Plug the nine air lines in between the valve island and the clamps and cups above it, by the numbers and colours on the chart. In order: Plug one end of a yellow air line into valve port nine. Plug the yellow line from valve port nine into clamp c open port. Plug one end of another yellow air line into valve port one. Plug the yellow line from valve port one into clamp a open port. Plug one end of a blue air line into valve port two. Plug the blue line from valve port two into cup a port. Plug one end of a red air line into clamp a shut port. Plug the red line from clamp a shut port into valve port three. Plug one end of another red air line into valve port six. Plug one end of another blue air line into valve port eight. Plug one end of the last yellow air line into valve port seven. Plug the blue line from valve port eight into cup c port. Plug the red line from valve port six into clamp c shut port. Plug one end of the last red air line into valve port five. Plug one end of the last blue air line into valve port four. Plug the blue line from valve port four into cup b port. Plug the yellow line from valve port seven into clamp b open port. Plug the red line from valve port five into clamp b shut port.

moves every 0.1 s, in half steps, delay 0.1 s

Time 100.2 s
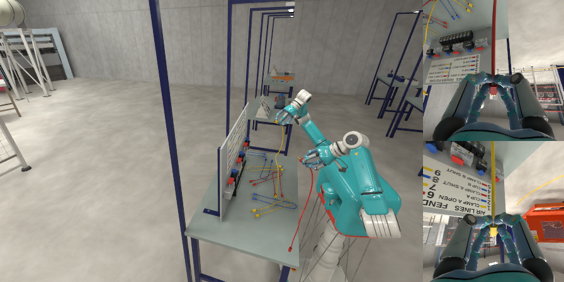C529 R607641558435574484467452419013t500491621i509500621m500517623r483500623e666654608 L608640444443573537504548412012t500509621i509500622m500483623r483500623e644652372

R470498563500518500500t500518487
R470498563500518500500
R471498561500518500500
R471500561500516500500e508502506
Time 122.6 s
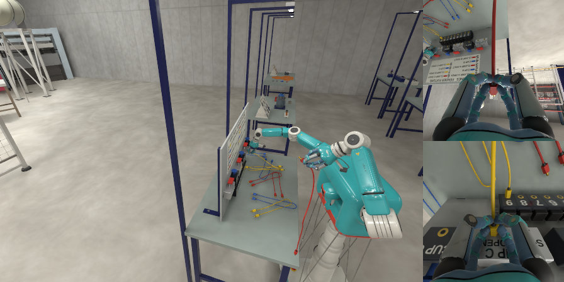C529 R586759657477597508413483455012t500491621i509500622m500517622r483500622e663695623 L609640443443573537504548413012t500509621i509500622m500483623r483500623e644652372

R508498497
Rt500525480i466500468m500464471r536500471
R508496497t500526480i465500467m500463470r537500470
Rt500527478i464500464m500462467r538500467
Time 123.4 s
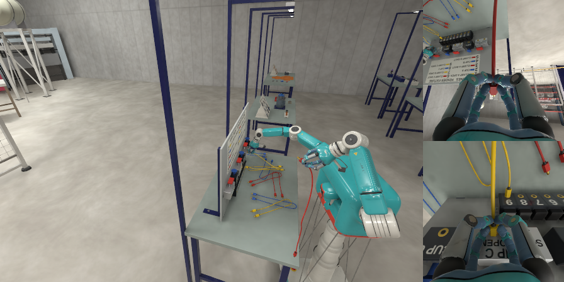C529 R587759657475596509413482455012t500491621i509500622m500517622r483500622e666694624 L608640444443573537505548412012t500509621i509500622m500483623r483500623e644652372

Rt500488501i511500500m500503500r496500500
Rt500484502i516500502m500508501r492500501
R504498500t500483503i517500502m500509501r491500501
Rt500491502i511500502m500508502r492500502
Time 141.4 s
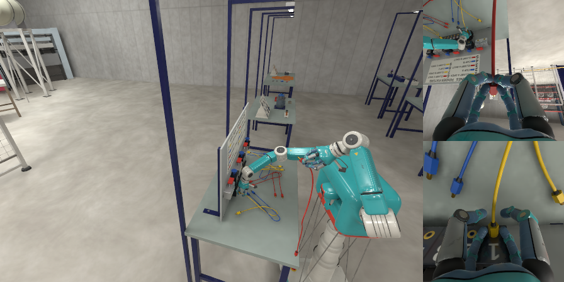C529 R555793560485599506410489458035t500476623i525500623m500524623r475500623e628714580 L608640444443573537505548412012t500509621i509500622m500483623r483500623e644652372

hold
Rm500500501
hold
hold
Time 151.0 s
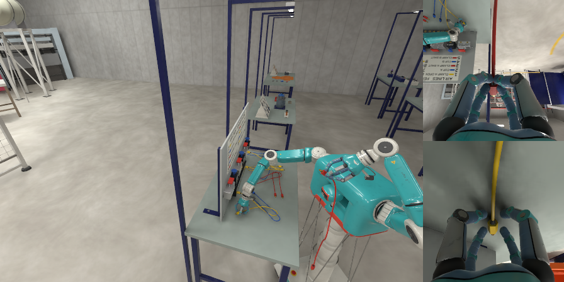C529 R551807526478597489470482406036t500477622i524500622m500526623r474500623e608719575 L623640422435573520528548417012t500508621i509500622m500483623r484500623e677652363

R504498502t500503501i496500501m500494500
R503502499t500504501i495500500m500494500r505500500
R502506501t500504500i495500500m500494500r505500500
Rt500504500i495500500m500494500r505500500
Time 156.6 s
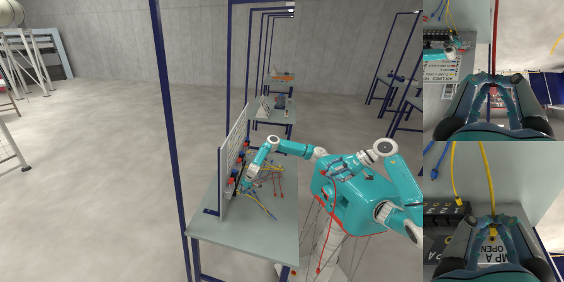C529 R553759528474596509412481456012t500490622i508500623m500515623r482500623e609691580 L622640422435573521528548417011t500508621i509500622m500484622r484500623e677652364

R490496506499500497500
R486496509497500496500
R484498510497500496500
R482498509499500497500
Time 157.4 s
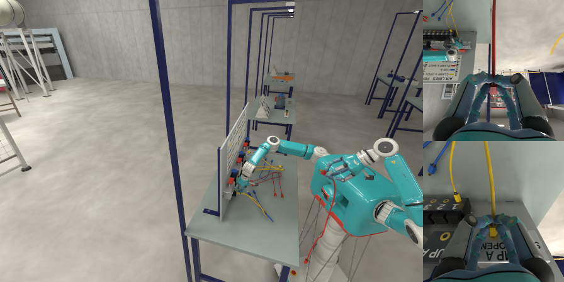C529 R547759531478597508412483456011t500490622i508500623m500515622r482500623e608691578 L623640422435573521528548417011t500508621i509500622m500484622r484500623e677652363

Rt500529476i462500459m500462465r541500464
hold
Ri462500460
hold
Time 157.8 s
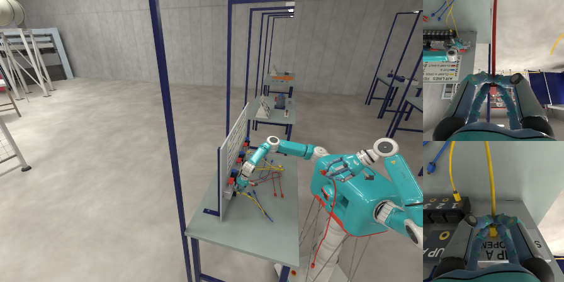C529 R547759531477597508412483456011t500491622i507500623m500515622r482500623e608692578 L623640422435573521528548417011t500508621i509500622m500484622r484500623e677652363

R489496503
R481496506
R475496510
R469496511
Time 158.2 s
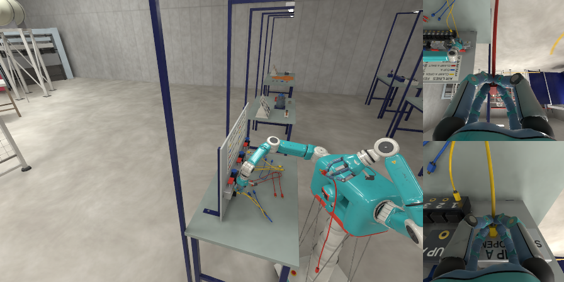C529 R546759531478597508412484456011t500491622i507500623m500515622r482500623e607692577 L623640422435573521528548417011t500508621i509500622m500484622r484500623e677652363

R469496511
hold
hold
hold
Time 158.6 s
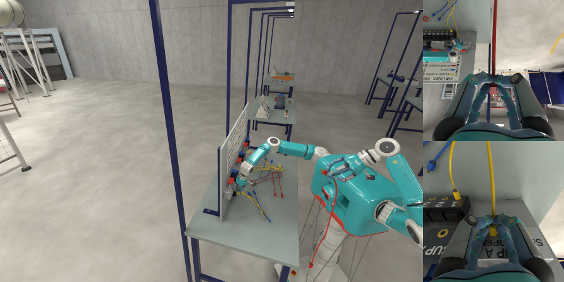C529 R545759531479598508411485456011t500491622i508500623m500515622r482500623e607693576 L624640422435573521528548417011t500508621i509500622m500484622r484500623e677652363

R492498503
R505498498
R508498497
hold
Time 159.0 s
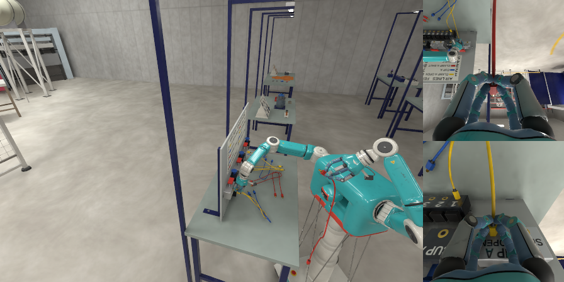C529 R545759531478597508411483457011t500491622i507500623m500515622r482500623e607692577 L622640422435573521528548417011t500508621i509500622m500484622r484500623e677652363

hold
hold
hold
R504496497t500522483i469500470m500468474r535500473
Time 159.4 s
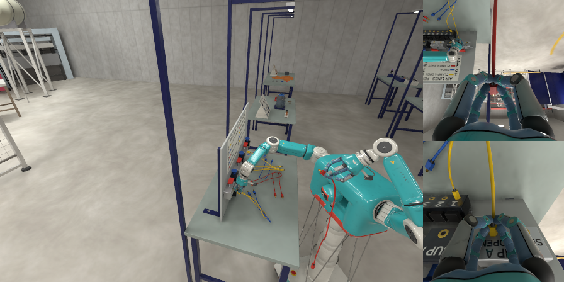C529 R545759531477597508412483456011t500491622i507500623m500515622r482500623e608692577 L622640422435573521528548417011t500508621i509500622m500484622r484500623e677652363

Rt500505495i490500490m500486491r517500490
Rt500488501i512500500m500505500r498500499
Rt500485502i517500501m500510501r493500501
R503498499t500484502i518500501m500510501r493500501
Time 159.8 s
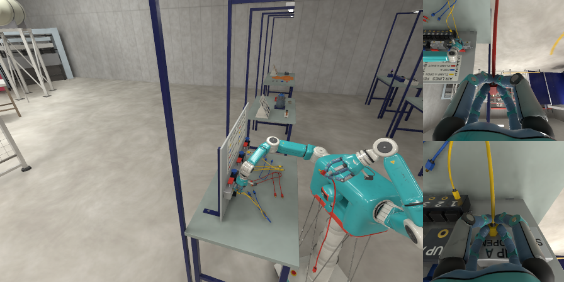C529 R545759531477597508412483456018t500485622i512500622m500517622r481500622e608692577 L622640422435573521528548417011t500508621i509500622m500484622r484500623e677652363

R502498501t500491501i512500501m500509501r493500501
Rt500498500i504500500m500503500r497500500
Rr499500500
Rt500502500m500499500r501500500
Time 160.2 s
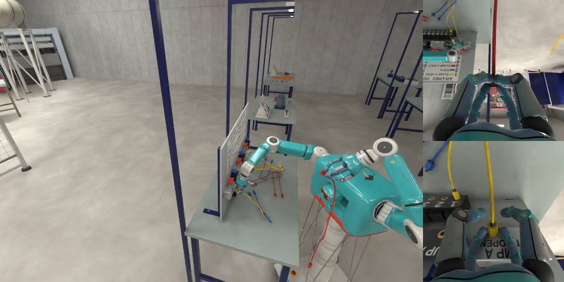C529 R545759531477597508412483456038t500474623i526500623m500526623r474500623e608692577 L622640422435573521528548417011t500508621i509500622m500484622r484500623e677652363

Ri499500500
Rm500499500r501500500
hold
hold
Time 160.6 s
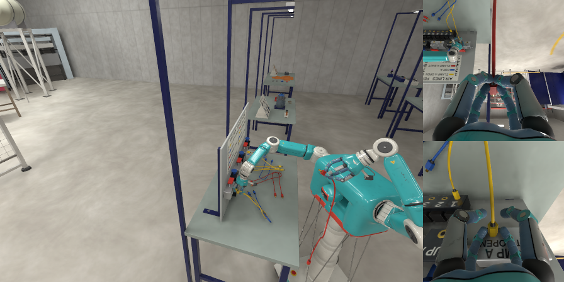C529 R545759531477597508412483456036t500476623i525500623m500525623r475500623e608692577 L622640422435573521528548417011t500508621i509500622m500484622r484500623e677652363

hold
hold
hold
hold
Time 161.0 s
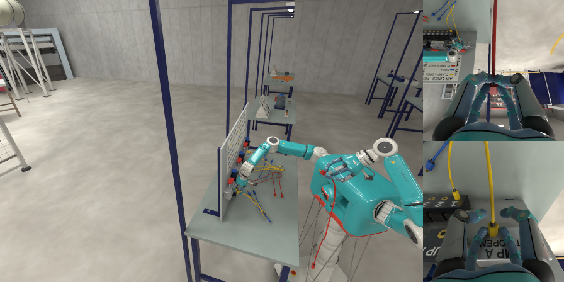C529 R545759531477597508412483456036t500476623i525500623m500525623r475500623e608692577 L622640422435573521528548417011t500508621i509500622m500484622r484500623e677652363

hold
hold
hold
hold
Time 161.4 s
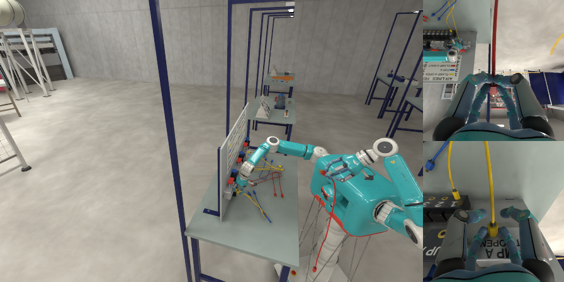C529 R545759531477597508412483456036t500476623i525500623m500525623r475500623e608692577 L622640422435573521528548417011t500508621i509500622m500484622r484500623e677652363

hold
hold
hold
hold
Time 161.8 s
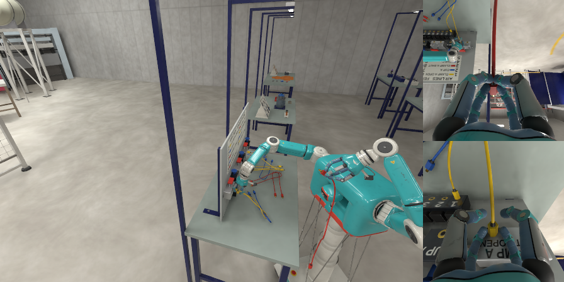C529 R545759531477597508412483456036t500476623i525500623m500525623r475500623e608692577 L622640422435573521528548417011t500508621i509500622m500484623r484500623e677652363

hold
hold
hold
hold
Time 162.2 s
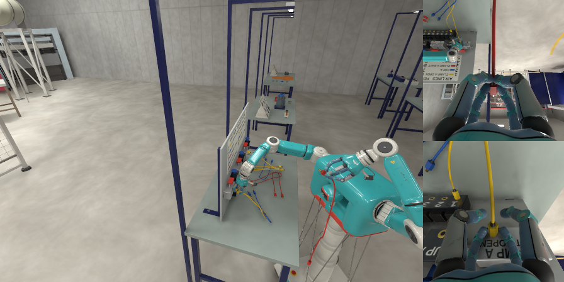C529 R545759531477597508412483456036t500476623i525500623m500525623r475500623e608692577 L622640422435573521528548417011t500508621i509500622m500484623r484500623e677652363

hold
hold
hold
hold
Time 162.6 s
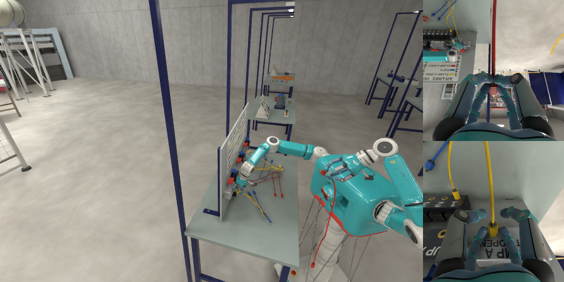C529 R545759531477597508412483456036t500476623i525500623m500525623r475500623e608692577 L622640422435573521528548417011t500508621i509500622m500484623r484500623e677652363

hold
hold
R508488497t500496500i504500500m500504500r497500500
R517480498
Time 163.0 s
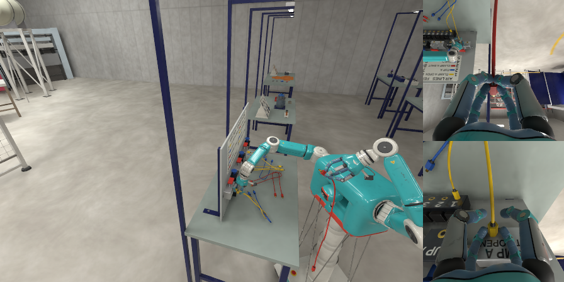C529 R545759531477597508412483456036t500476623i525500623m500525623r475500623e608692577 L622640422435573521528548417011t500508621i509500622m500484623r484500623e677652363

R527468505500504500500r497500500
R537464515500510500500
R546482537500520500500
R552510561500530500500e527488557
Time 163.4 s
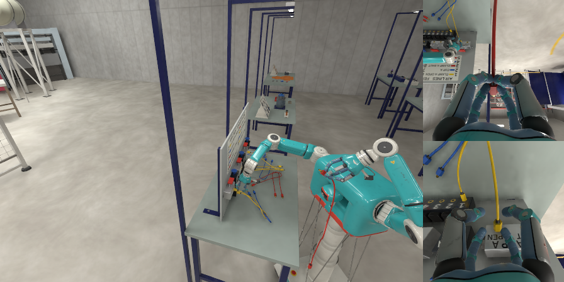C529 R552753533477597509410483461043t500472623i528500623m500529623r472500623e609688581 L622640422435573521528548417011t500508621i509500622m500483623r484500623e677652363

R547548569498538499500e524506553
R542576567498542499500e520520544
R539594565500544500500
R536600561500544500500
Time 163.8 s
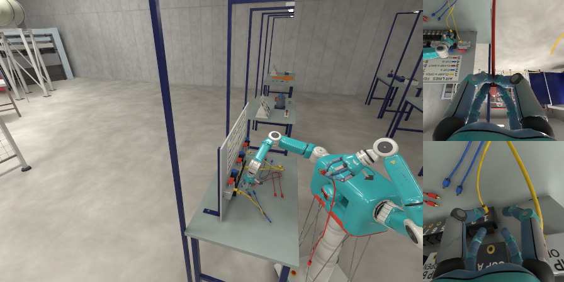C529 R562765547481597515402483488044t500472623i529500623m500529623r472500623e615689592 L622640422435573521528548417011t500508621i509500622m500483623r484500623e677652363

R538600562500544500500
R540596566500544500500
R540590566500542500500
R539582563498538499500
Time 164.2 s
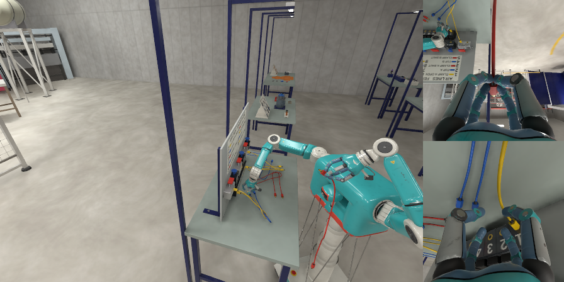C529 R570787561487597521404483520044t500472623i529500623m500529623r472500623e617699598 L622640422435573521528548417011t500508621i509500622m500483623r484500623e677652363

R529560549498530499500
R518538534500520500500e507514508
R510516516
R504504505500502500500
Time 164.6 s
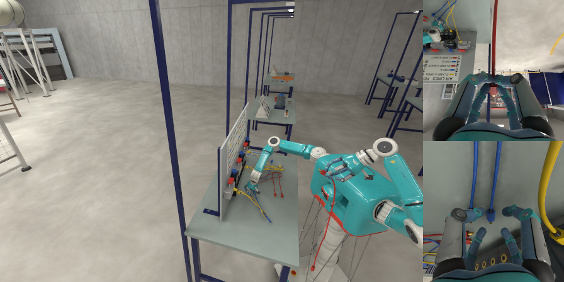C529 R575799570491597522409483539044t500472623i529500623m500529623r472500623e620705602 L622640422435573521528548417011t500508621i509500622m500483623r484500623e677652363

hold
hold
hold
hold
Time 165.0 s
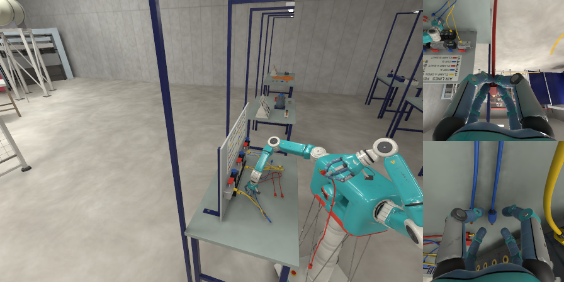C529 R576800571492597522409483539044t500472623i529500623m500529623r472500623e620705602 L622640422435573521528548417011t500508621i509500622m500483623r484500623e677651363

R503508504500502500500t500502499i498500499m500498499r504500499
R503520508502504501500t500509497i488500496m500488496r513500495
R502528510502504501500t500503499i496500499m500496499r505500498
R501530507t500510497i486500496m500487496r513500495
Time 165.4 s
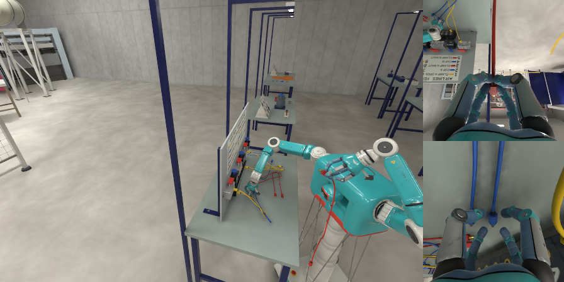C529 R576803572492597523410483540034t500476622i523500621m500523621r478500621e620706602 L622640422435573521528548417011t500508620i509500622m500483623r484500623e677651363

R501526503t500497501i504500502m500504502r494500502
R500520500t500496502r494500503
Rm500507503
hold
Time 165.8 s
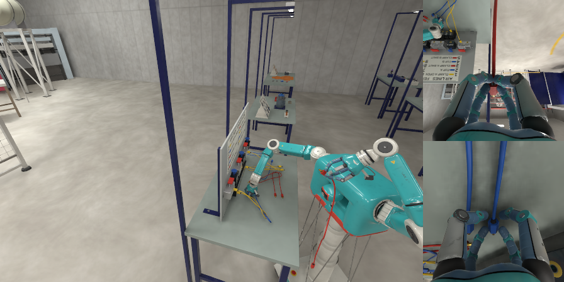C529 R576807572492597523410483541032t500479621i522500622m500525622r476500623e620710600 L623640422435573521528548417011t500508620i509500622m500483623r484500623e677651363

Rt500494503i505500502
Rt500493503i505500502
Rt500492503i506500502
R502502496500502500500t500491503i506500502
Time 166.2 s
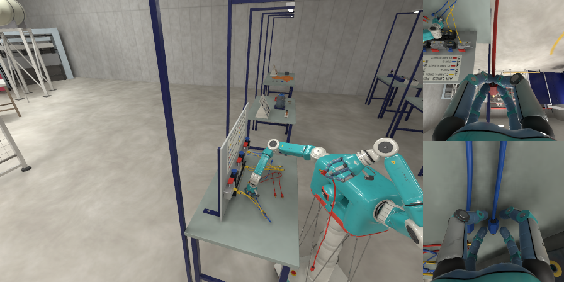C529 R576807572492597523410483541034t500478622i523500622m500526623r475500623e620710601 L623640422435573521528548417011t500508620i509500622m500483623r484500623e677651363

R505498491t500496503i502500502m500498500r503500500
R505502491t500501502i498500501m500495500r505500500
R505508496t500504501i496500500r505500500
Rt500505500i495500500m500495500r505500500 Lt500476480
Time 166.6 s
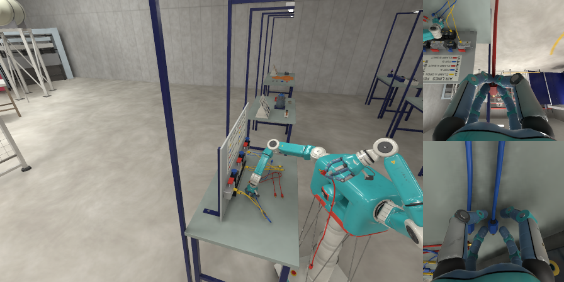C529 R576807571492597523411483542031t500478623i523500623m500523623r477500623e619710600 L623640422435573521528548417011t500508620i509500622m500483623r484500623e677651363

R502508501t500504500i495500500m500495500r505500500
Rt500504501m500495500r505500500
R501506503t500503501i496500501m500495500r501500500
Rt500503501i497500501m500500499
